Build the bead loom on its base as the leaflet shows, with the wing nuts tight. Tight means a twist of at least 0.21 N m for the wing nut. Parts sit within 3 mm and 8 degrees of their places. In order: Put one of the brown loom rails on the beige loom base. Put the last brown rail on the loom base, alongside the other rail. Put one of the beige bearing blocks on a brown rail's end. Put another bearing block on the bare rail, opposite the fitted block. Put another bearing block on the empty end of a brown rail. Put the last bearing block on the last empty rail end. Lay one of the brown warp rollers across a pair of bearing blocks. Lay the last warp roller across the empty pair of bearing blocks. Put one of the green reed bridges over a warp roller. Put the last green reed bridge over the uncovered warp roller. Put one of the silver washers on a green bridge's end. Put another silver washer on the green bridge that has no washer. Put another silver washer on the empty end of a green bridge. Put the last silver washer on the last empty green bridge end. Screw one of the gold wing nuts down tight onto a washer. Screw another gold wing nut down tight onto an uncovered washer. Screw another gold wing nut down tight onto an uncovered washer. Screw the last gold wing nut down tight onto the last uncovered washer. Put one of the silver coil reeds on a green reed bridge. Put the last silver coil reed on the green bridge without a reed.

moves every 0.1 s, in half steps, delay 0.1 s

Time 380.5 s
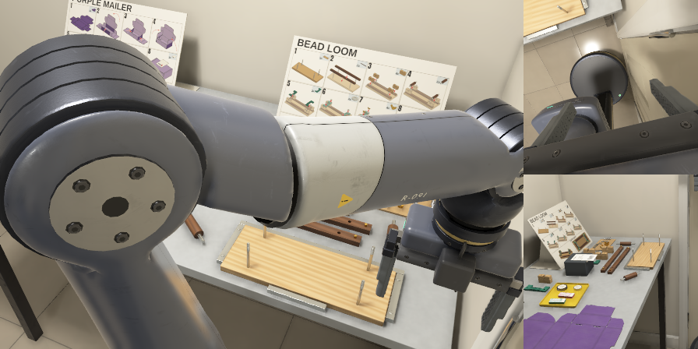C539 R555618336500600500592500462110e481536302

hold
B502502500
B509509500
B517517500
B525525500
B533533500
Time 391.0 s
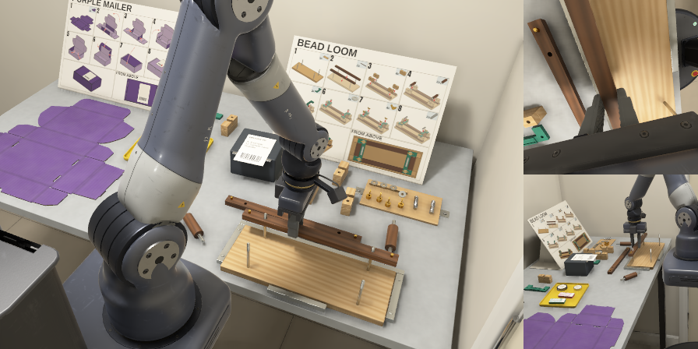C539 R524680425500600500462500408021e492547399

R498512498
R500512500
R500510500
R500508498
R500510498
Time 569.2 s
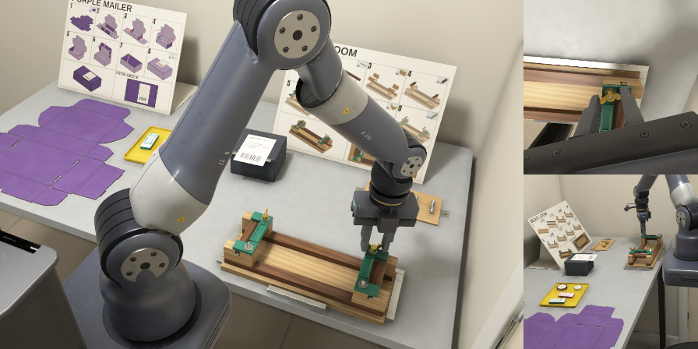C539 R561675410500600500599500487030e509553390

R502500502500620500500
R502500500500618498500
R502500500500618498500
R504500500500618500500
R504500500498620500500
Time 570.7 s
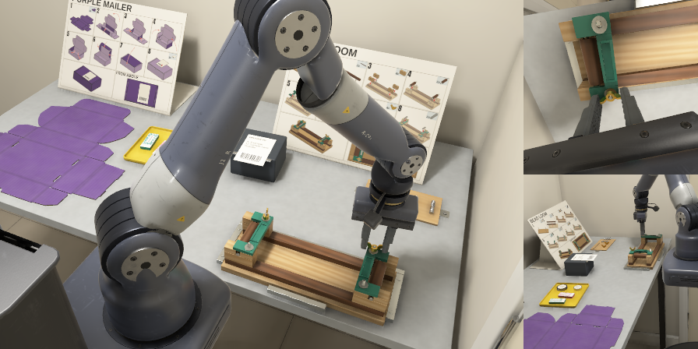C539 R561675410500600500406500535030e509553390

R500500496500610500500
R498500496500568500500
R498500498498524500500
hold
hold
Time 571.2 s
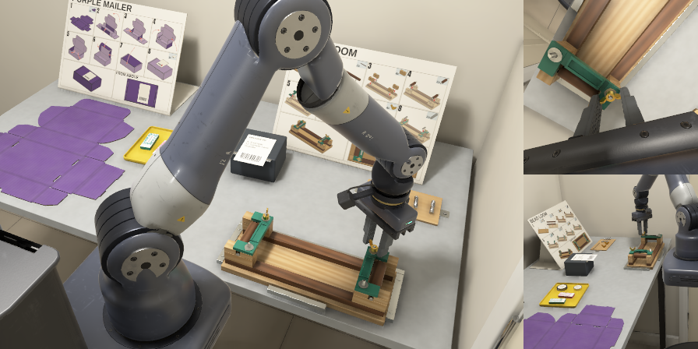C539 R562675410500600500446500584030e509553390

R498500498500452500510
R498500498500404500500
R498500498500388500500
R500498498500388500500
R500498498500388500500
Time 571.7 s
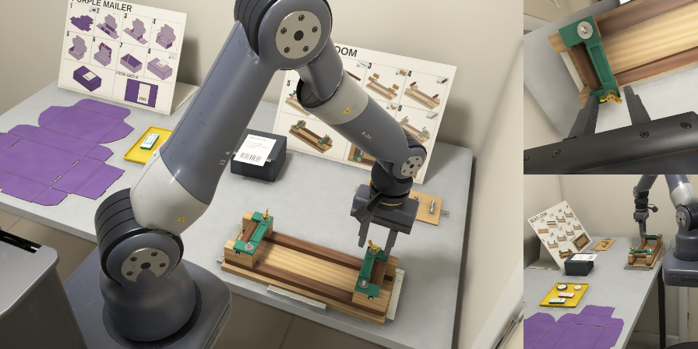C539 R561675410500600500405500533040e509553390

R500498500500388500500
R498500500500388500500
R498500500502388500500
R500498500500388502500
R500498498500388502500
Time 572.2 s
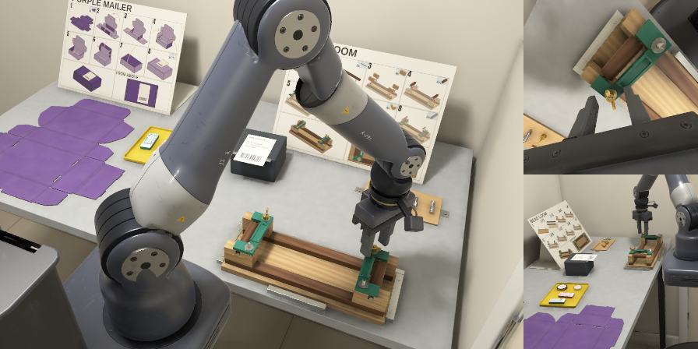C539 R561675410500600500425501433040e509553390

R498500500500388500500
R500500500502388500500
R500500500500388502500
R500500498500390500500
R498498500500388500500
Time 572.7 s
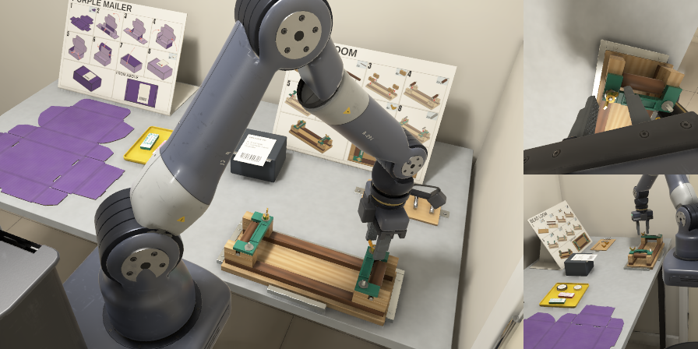C539 R562675410500600500521500402040e509553390

R498498498500386500500
R500500500500388500500
R500500500500390502500
R498498500500390502500
R498498498502388500500
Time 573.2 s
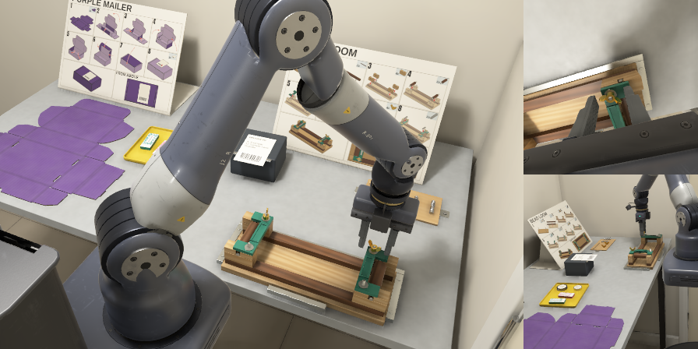C539 R561675410499600500596501471040e509553390

R500500498502386500500
R500500500500388500500
R500500500500388500500
R498498500500396500460
R500498498500436500500
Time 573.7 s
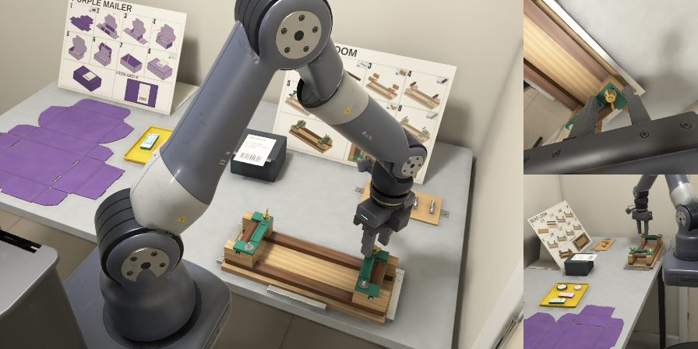C539 R562675410500600500572500570039e509553390

R500500500500478500500
R500500500
hold
hold
R498498500500508500500
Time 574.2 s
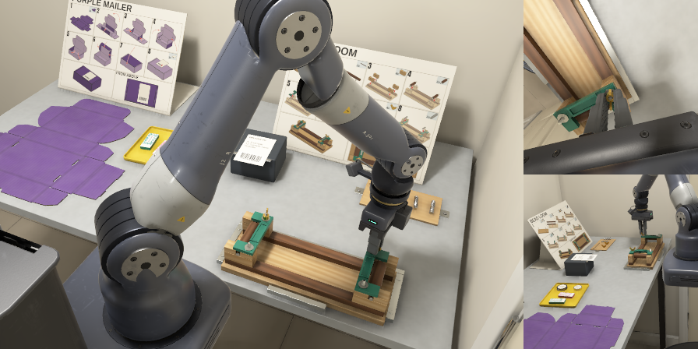C539 R562675410500600500557501582012e509553390

R498498500500548500500
R498498500500590500500
R498498500500608498500
R500498500500610498500
R500498500500612500500
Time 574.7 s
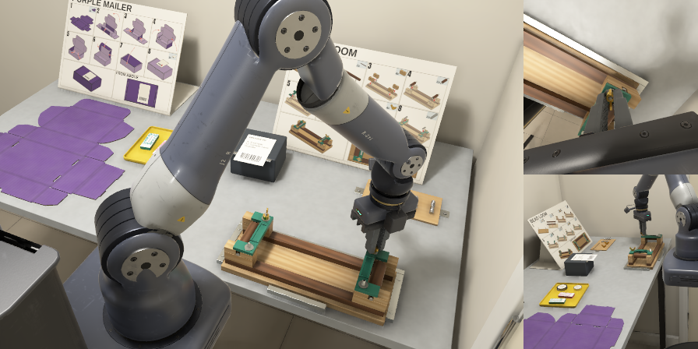C539 R561675410500600500596500529011e509553390

R500498500500614500500
R500498500500614500500
R500498500500612500500
R500498500500612498500
R500498500500612498500
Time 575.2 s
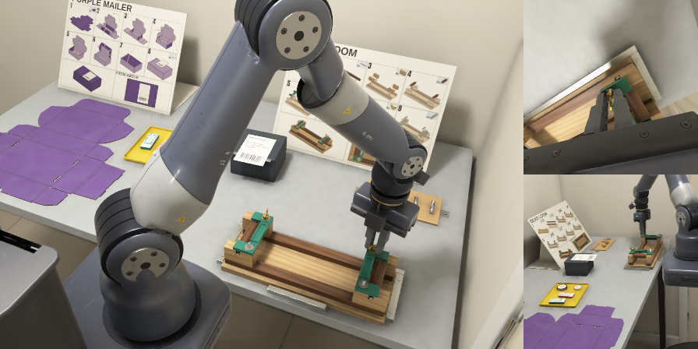C539 R561675410499600500572501430011e509553390

R500498500500612498500
R500498500500612500500
R502498500500612500500
R502498500500610500500
R502498498498612498500
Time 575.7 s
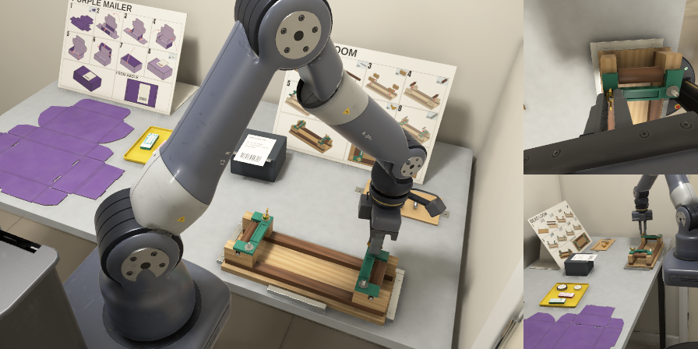C539 R561675410500600501474500403011e509553390

R502498498498614498500
R502498498500612498500
R500498498500612498500
R500498498500612498500
R500498498498610500500
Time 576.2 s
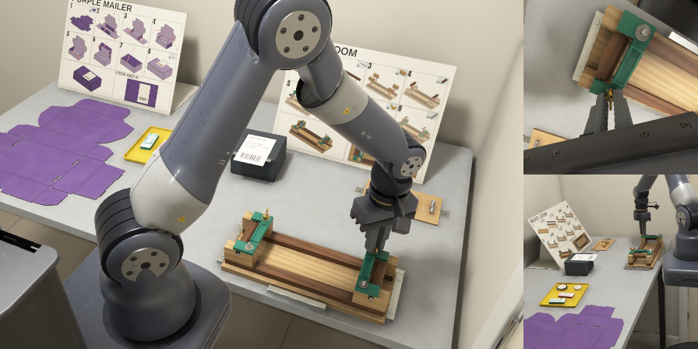C539 R561675410500600500401500486011e509553390

R500498498498612500500
R500498498500612498500
R500498498500612498500
R500498498498606500500
R500498498498566500500
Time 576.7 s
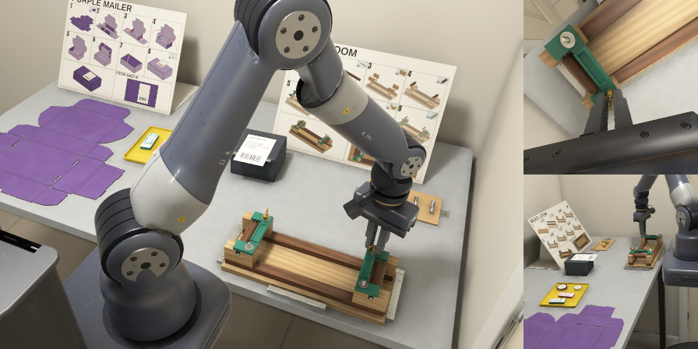C539 R561675410500600500431500572011e509553390

hold
hold
R500498498500500500500
hold
R500498498500492500528
R500498498500450500500
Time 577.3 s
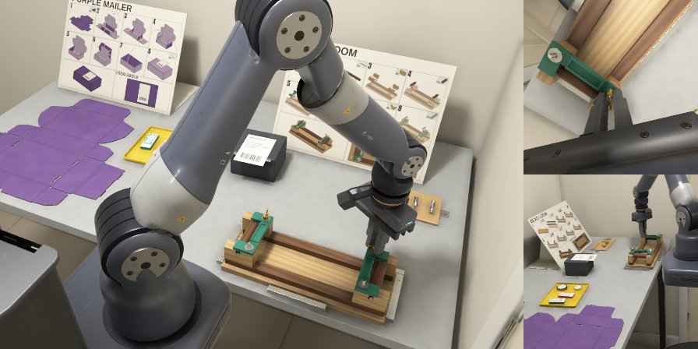C539 R562675410500600500445500584012e509553390

R498500498500406500500
R498500500500386500500
R498500500500382500500
R498498500502382500500
R498498500502382502500
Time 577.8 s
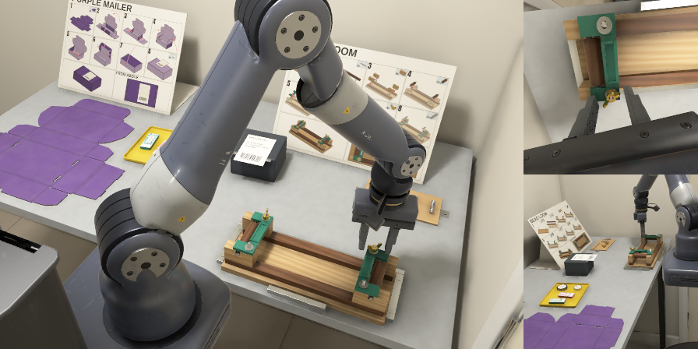C539 R561675410500600500400500507039e509553390

R500500498500382502500
R500500498500382500500
R500498500500382500500
R498498500500382500500
R498500500500382500500
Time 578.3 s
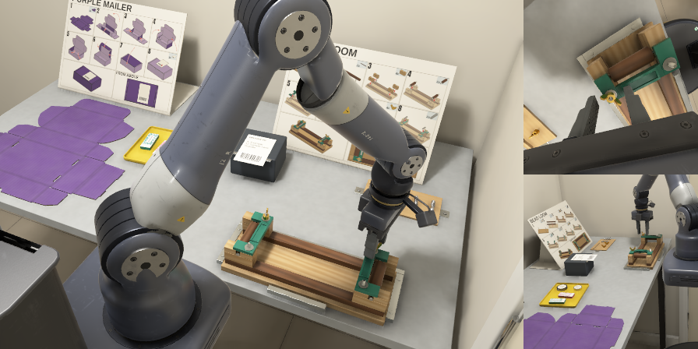C539 R562675410500600500450500413039e509553390

R498500500500380502500
R500500500500382502500
R500500498502382500500
R500498498502382500500
R498498500500382500500
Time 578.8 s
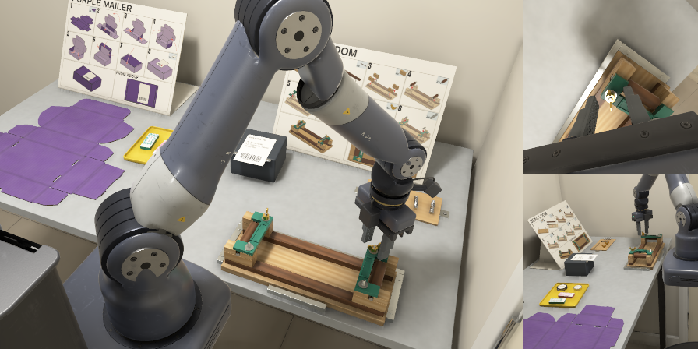C539 R561675410500600500556500417039e509553390

R498500500500382500500
R500500500500382500500
R500498498500382500500
R498498500500382500500
R498500500500382500500
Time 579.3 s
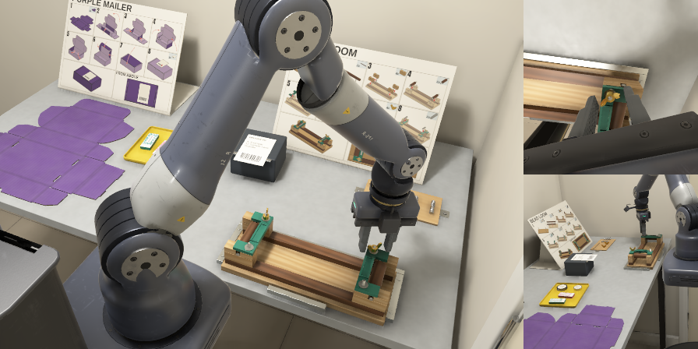C539 R561675410500600500599500514039e509553390

R500500500500380500500
R500498498500382500500
R500498498500382500500
R498500500500382502500
R498500500500390502461
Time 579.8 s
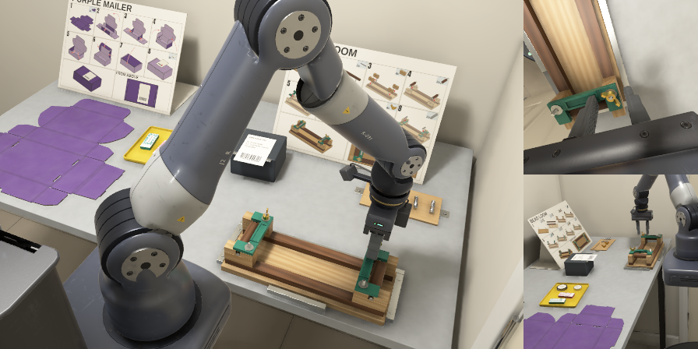C539 R561675410500600500530500595039e509553390

R500500500500430500500
hold
hold
hold
hold
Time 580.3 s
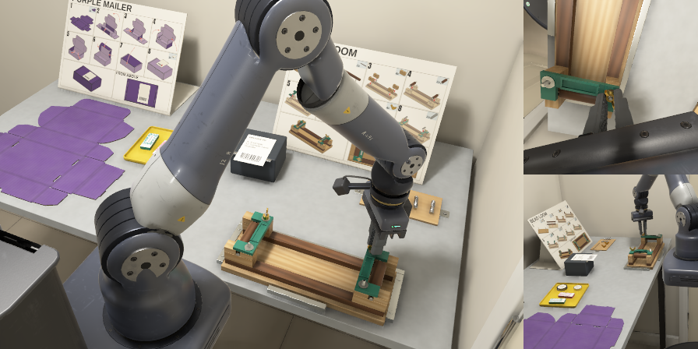C539 R562675410500600499488501599012e509553390

R500498498500508500500
R498498498500550500500
R498498498500594498500
R498498498500614498500
R498498498500616500500
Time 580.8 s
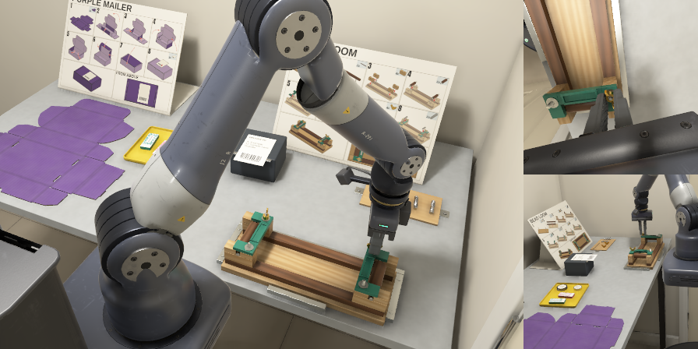C539 R561675410500600500535500594012e509553390

R498498500500618500500
R500498500500620500500
R500498500500620500500
R500498500500618500500
R500498500500618500500
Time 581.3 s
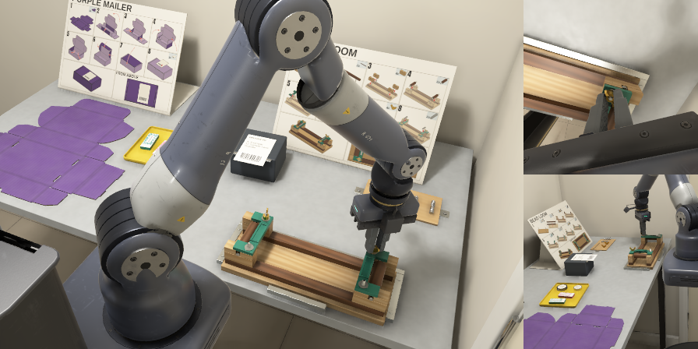C539 R561675410500600500600500509012e509553390

R500498500500618500500
R500498500500620500500
R500498500500620500500
R500498500498618500500
R500498500498616498500
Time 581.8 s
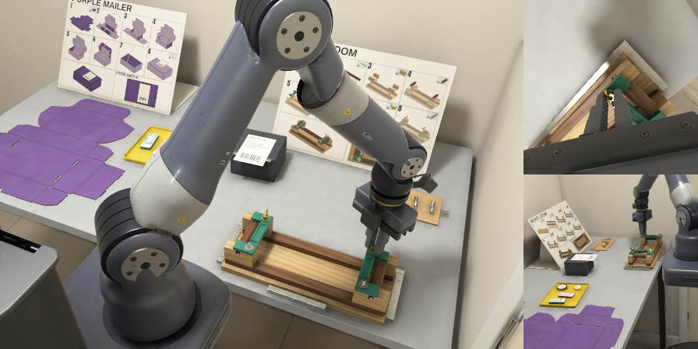C539 R561675410499600500551501414012e509553390

R500498500500618498500
R500498500500618498500
R500498498500618500500
R500498498500618500500
R500498500500618498500
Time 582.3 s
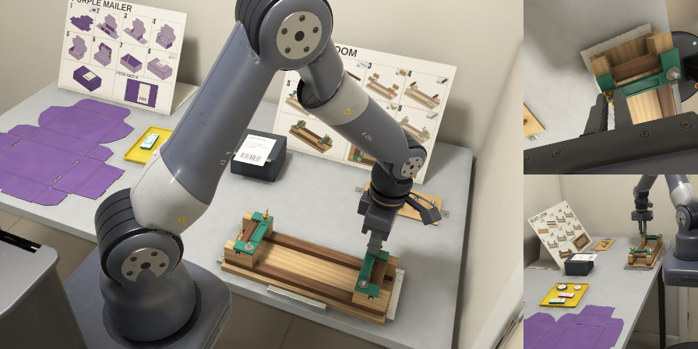C539 R561676410500600500445500416011e509553390

R500498500498618498500
R500498500500618500500
R500498500500620500500
R500498500500620498500
R500498500500618498500
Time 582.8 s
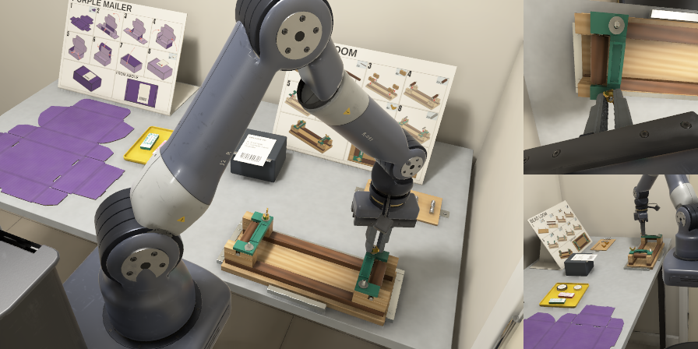C539 R561676410500600500401500513011e509553390

R500498500500618498500
R500498500500610500500
R500498500500568500500
R500498500500526500500
hold
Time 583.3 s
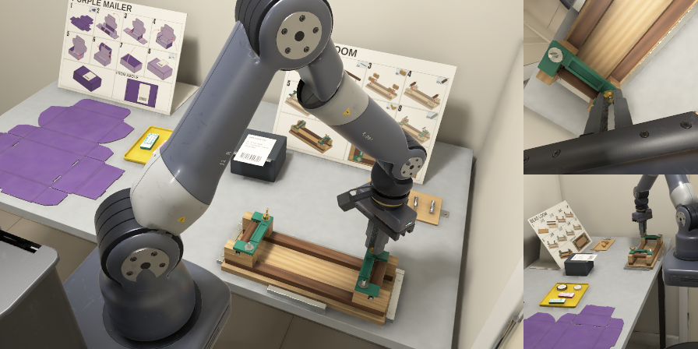C539 R561676410500600500445500584011e509553390

hold
R500498500500450500528
R500498500500400500500
R500498498500382500500
R498500498500382500500
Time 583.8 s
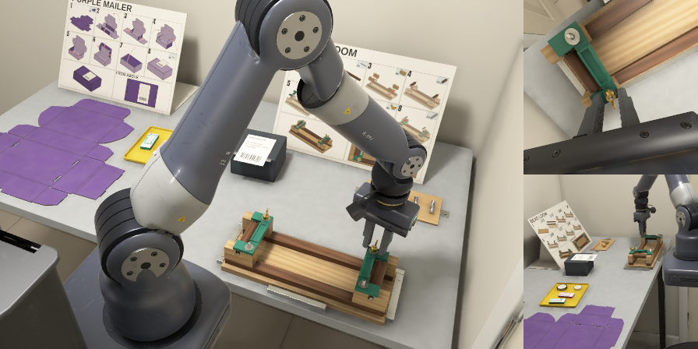C539 R562675410500600500413500550027e509553390

R498500498500382500500
R498500500502380500500
R500500500502382502500
R500500498500382502500
R498498498500382500500
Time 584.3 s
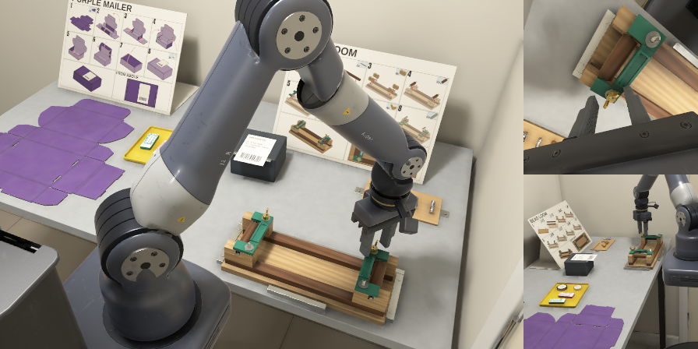C539 R562676410500600500417500444039e509553390

R498498500500382500500
R498500500500382500500
R500500500500382500500
R500498500500380502500
R500498500500382502500
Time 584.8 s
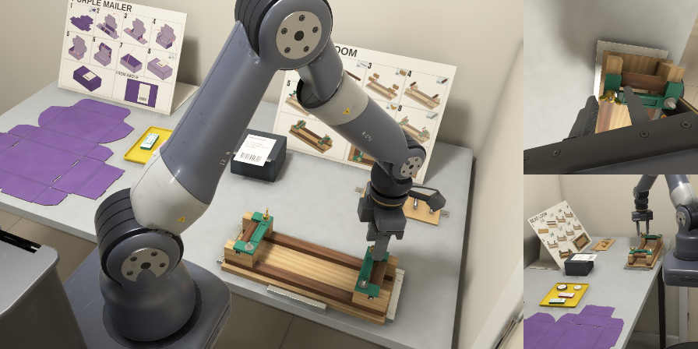C539 R562675410500600500527500404039e509553390

R498500498502384500500
R498500498502382500500
R500498500500382500500
R500500500500382500500
R498500500500382500500
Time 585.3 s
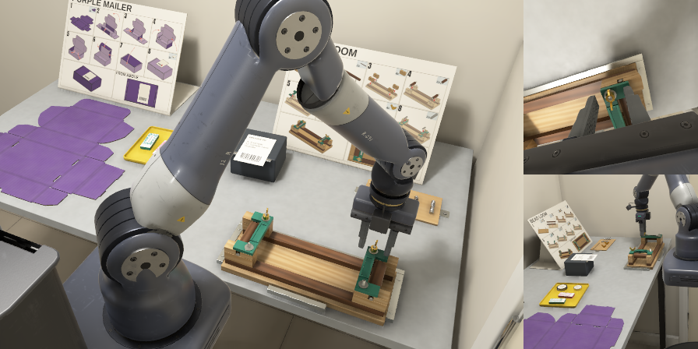C539 R562675410500600500595500470039e509553390

R498500498500380500500
R500498500500382500500
R500498500500382500500
R500500500500382500500
R498500498500382500500
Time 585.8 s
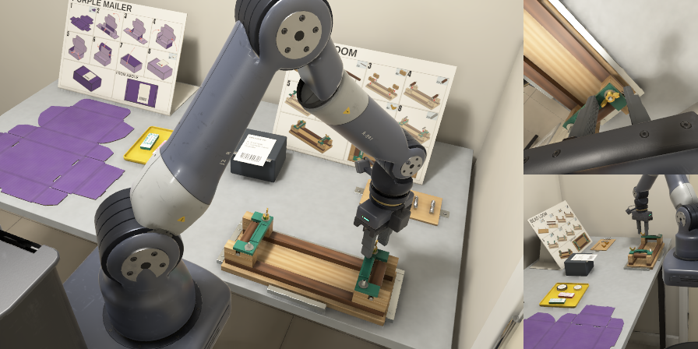C539 R562675410500600500568500573039e509553390

R498498498500382502500
R500498500500390502461
R500500500500430500500
hold
hold
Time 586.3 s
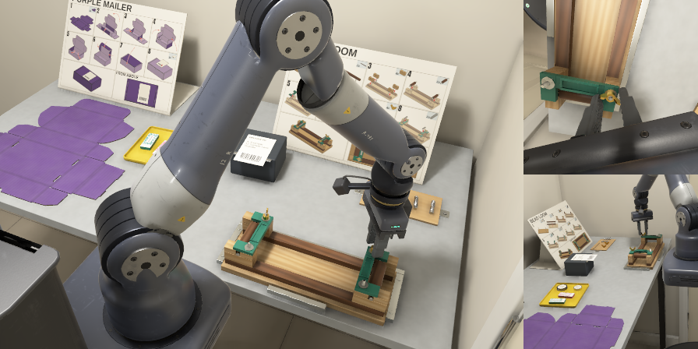C539 R562676410500600499488501599020e509553390

R498498498502500500500
hold
R500498500500508500500
R500498500500550500500
R498498500500596500500
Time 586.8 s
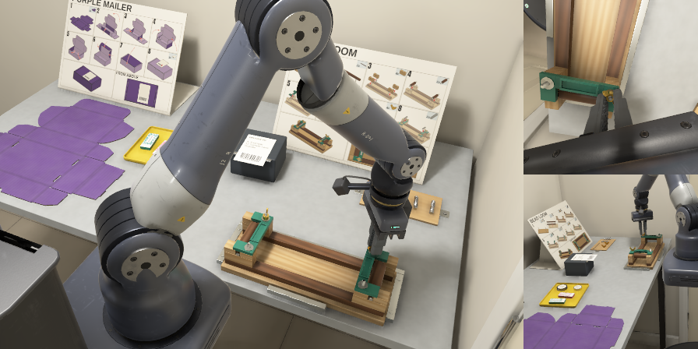C539 R561676410500600500495500600011e509553390

R498498500500614500500
R498498500500616500500
R500498500500618500500
R500498500498618500500
R500498500498618500500
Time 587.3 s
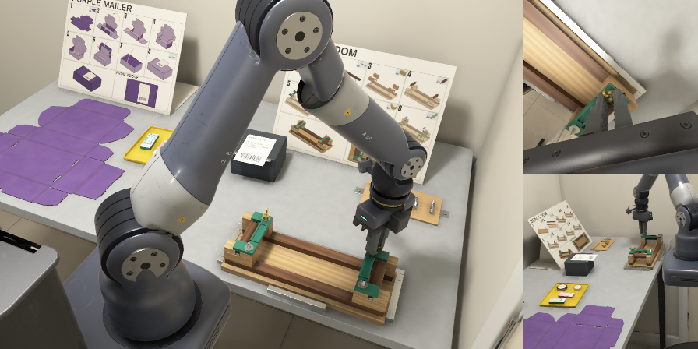C539 R561676410500600500586500551011e509553390

R500498500500618498500
R500498500500618498500
R500498500500618498500
R500498500500618500500
R500498500498620500500
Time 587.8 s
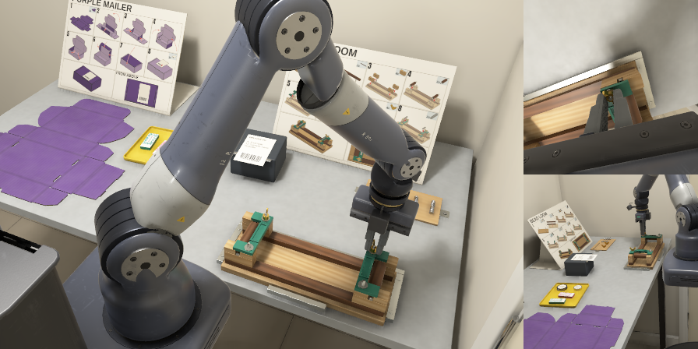C539 R561676410500600500584500445011e509553390

R502498500498618500500
R502498500500618498500
R502498500500618498500
R502498500500618498500
R502498500498620498500
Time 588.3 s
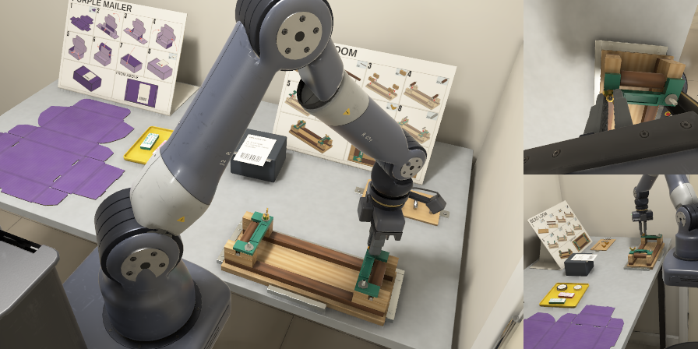C539 R561676410499600501487500401011e509553390

R502498500498618498500
R502498498498618498500
R502498498500620498500
R502498498498618498500
R500498498498618498500
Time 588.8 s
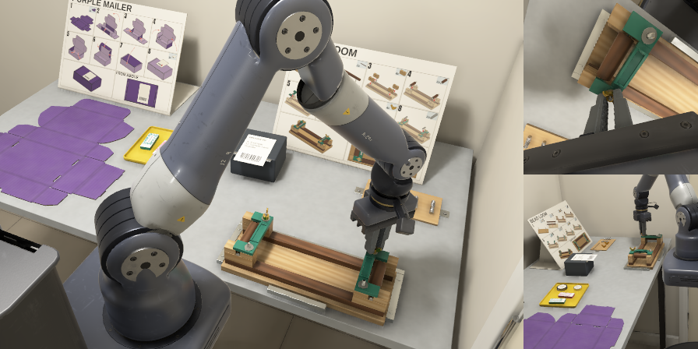C539 R561676410500600501405500469011e509553390

R500498498498620498500
R500498498500618498500
R500498498500618500500
R500498498498610500500
R500498498498570500500
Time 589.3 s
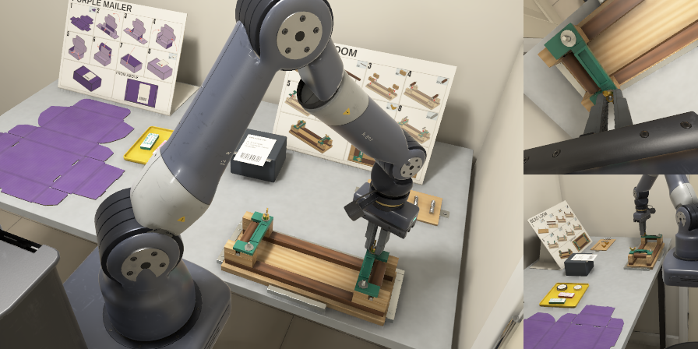C539 R561676410500600500430500571011e509553390

R500498498500526500500
hold
hold
R500498498500450500528
R500498498500400500500
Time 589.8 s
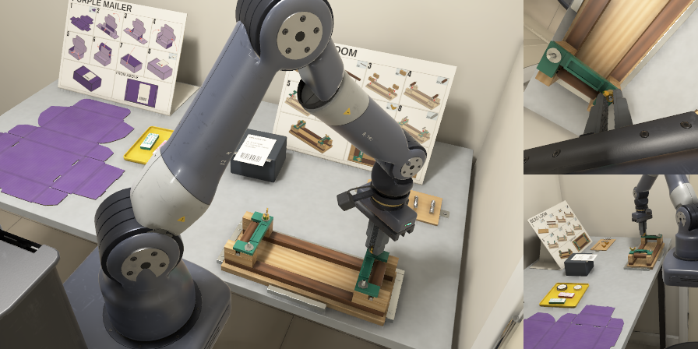C539 R562676410500600500442500582011e510553390

R498498498500382500500
R498500500500380500500
R498500500500380500500
R500500500502380502500
R500498498502382502500
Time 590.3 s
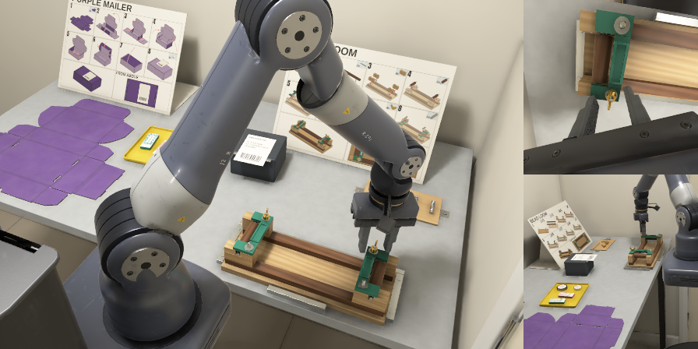C539 R561676410500600500401500484039e509553390

R498500498500382500500
R498500500500380500500
R498500500500382500500
R500498500500382500500
R500498500500382502500
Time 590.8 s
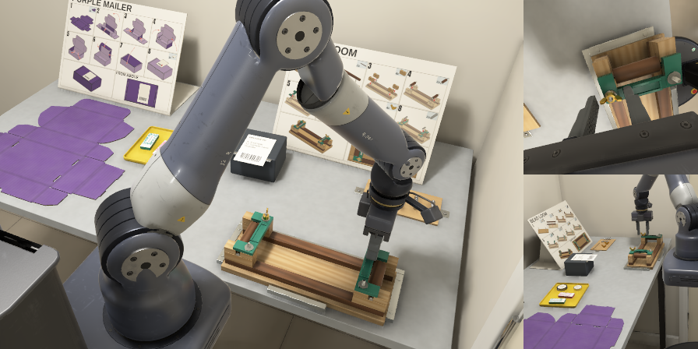C539 R561676410500600500471500404039e509553390

R500500500500382502500
R498500498502384500500
R498498498502382500500
R500498500500382500500
R500500500500382500500
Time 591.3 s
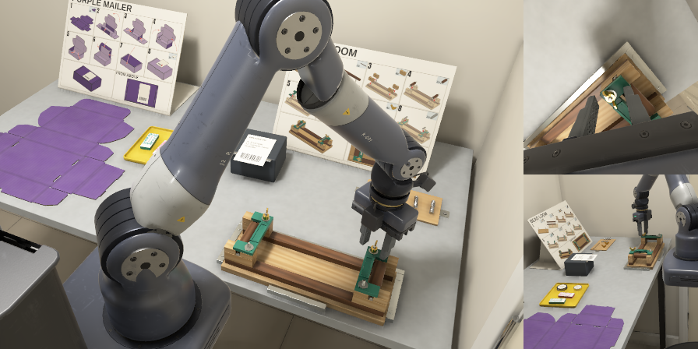C539 R561676410500600500573500432039e509553390

R498500500500382500500
R498498498500382500500
R500498500500382500500
R500500500500382500500
R498500500500380500500
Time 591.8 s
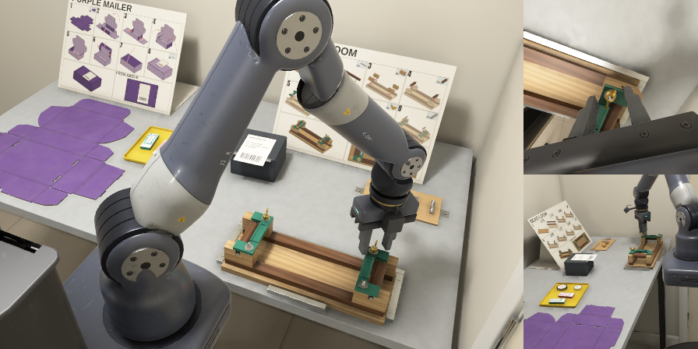C539 R562676410500600500593500536039e509553390

R498500498500382500500
R500498498500382500500
R500498500500380502500
R500498500500390502461
R500500500500432500500
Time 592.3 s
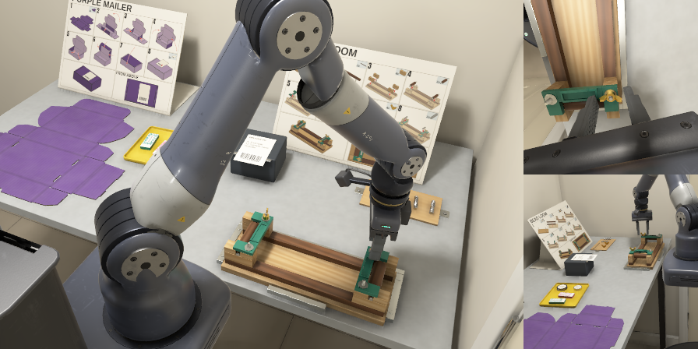C539 R561676410500600500508501600039e509553390

R500500498502476500500
hold
hold
hold
R498498500500508498500
